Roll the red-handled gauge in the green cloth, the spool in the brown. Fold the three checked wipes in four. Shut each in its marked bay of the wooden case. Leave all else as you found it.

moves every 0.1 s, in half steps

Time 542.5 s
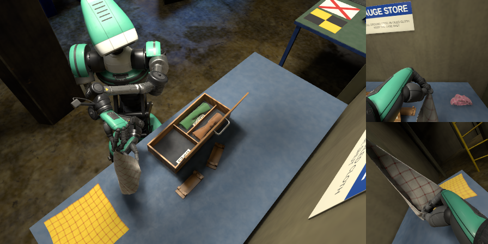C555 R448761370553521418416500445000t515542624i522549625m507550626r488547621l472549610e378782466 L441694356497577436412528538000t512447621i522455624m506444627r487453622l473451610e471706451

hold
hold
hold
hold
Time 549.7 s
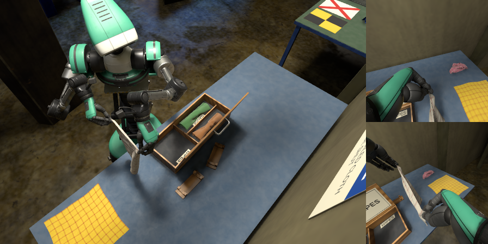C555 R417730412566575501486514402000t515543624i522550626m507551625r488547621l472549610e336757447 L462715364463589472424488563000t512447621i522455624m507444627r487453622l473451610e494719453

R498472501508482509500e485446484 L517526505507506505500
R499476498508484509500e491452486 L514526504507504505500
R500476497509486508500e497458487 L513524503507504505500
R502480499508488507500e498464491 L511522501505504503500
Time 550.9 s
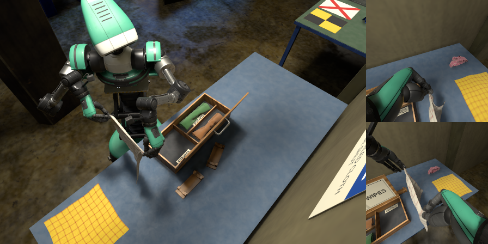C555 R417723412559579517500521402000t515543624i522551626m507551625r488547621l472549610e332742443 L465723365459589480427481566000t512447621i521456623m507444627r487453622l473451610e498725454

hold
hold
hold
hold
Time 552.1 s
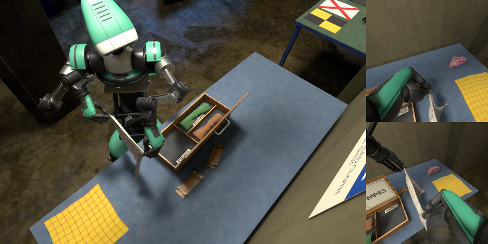C555 R417723412559579517499521402000t515543624i522551626m507551625r488547621l472549610e332742443 L465723365459589480427481566000t512447621i521456623m507444627r487453622l473451610e498725454

hold
hold
hold
hold
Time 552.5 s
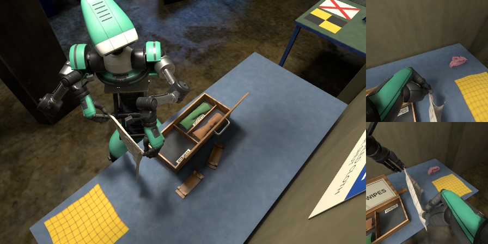C555 R417723412559579517499521402000t515543624i522551626m507551625r488547621l472549610e332742443 L465723365459589480427481566000t512447621i521456623m507444627r487453622l473451610e498725454

hold
hold
hold
hold
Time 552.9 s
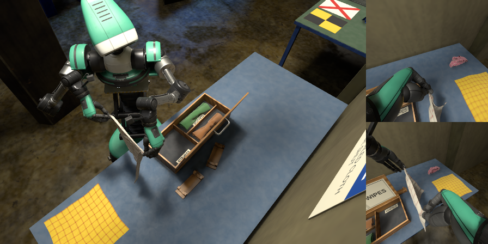C555 R417723412559579517499521402000t515543624i522551626m507551625r488547621l472549610e332742443 L465723365459589480427481566000t512447621i521456623m507444627r487453622l473451610e498725454

hold
hold
hold
hold
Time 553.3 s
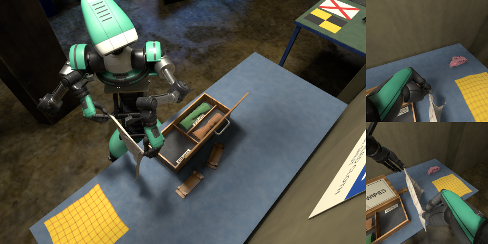C555 R417723412559579517499521402000t515543624i522551626m507551625r488547621l472549610e332742443 L465723365459589480427481566000t512447621i521456623m507444627r487453622l473451610e498725454

hold
hold
R503504503 L504502502
R507508505e490494503 L507508505
R510516510e479492506 L512516511
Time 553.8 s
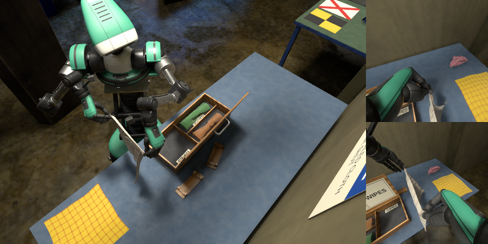C555 R417724413559579517499521402000t515544624i522551626m507551625r488547621l472549610e331741443 L466724366459589479427481566000t512447621i521456623m507444627r487453622l473451610e499725455

R514524514e485500507 L515524516499500498500e530518515
R517534517 L515534519497500497500
R519542518 L516540520
R515546516 L514544517497500497500
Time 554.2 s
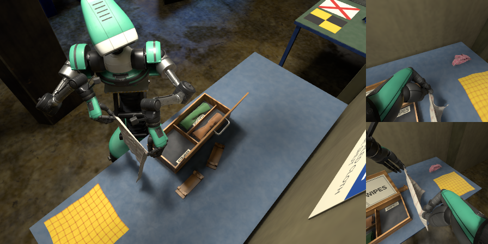C555 R421731416559579517500521402000t515544624i522551626m507551625r488547621l472549610e329743444 L469731370460589478427483566000t512447621i521456623m507444627r487453622l473451610e505730458

R512544511 L510544512497500497500
R505540506 L505540509497500497500
R503536503 L501536504497500497500
R497530500 L497530500
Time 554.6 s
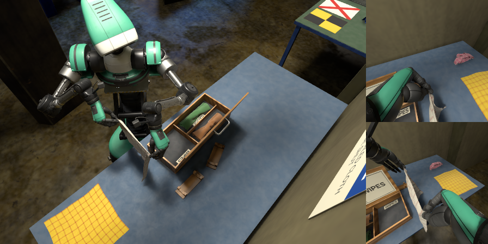C555 R422739417559579517499521402000t515544624i522551626m507551625r488547621l472549610e328748446 L470738371462589476427486567000t512447621i521456623m507444627r487453622l473451610e509736461

R492524493500502500500 L492526493
R481522482 L481520482501498502500
R470520470500504500500 L470520470
R461516462 L463516463501498502500
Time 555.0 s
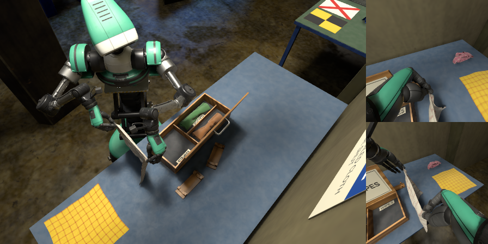C555 R418744413559579516497521402000t515544624i522551626m507551625r488547621l472549610e325751449 L466744367462589477426486566000t512447621i521456623m507444627r487453622l473451610e506738459

R460514460500504500500 L460514460501498502500
R463512463500504500500 L463512463498498501500
R465510466500504500500 L465510466494498502500
R466508468502504499500 L468510470494498502500
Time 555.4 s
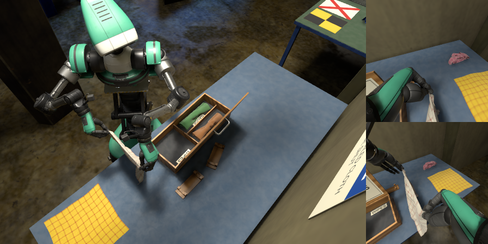C555 R410746405560579515495522402000t515544624i522551626m507551625r488547621l472549610e320752452 L458746359460588475426485565000t512447621i521456623m507444627r487453622l473451610e498737455

R466508468503504500500 L468508470493498503500
R465508466503504500500e492508509 L466508468491498502500e473494489
R465508466502504499500 L466510468491498502500
R468512467502504499500 L468510470491498502500
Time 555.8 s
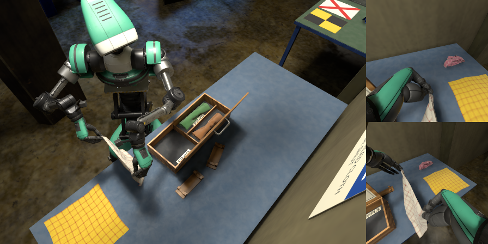C555 R403748398560578515493524403000t515544624i522551626m507551625r488547621l472549610e318753454 L451748352459586470425487565000t512447621i521456623m507444627r487453622l473451610e492736452

R468512467500504500500 L468512470491498502500
R469514468500504500500 L469514471490498500500
R469518471501506502500 L469518471487498500500
R469522471 L470522473486496499500
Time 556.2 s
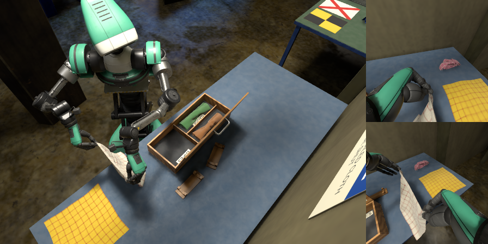C555 R397752392561579513489524404000t515544624i522551626m507551626r488547621l472549610e316754456 L445752345460584463424492565000t512447621i521456623m507444627r487453622l473451610e486737450

R469522471500504500500 L470524473487496500500
R470524470502504499500 L470526473487496500500
R472526471502506499500 L470528473487496500500
R473528473 L471528474487496500500
